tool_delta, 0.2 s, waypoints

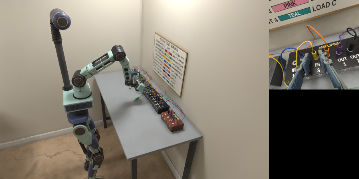R 159 1006 1550, 77 58 29, 35 0 -94, 30. Base. Camera 1098, 0 54 84, 100 0 0

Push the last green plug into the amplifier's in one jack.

R503500479500499500500 B500500500
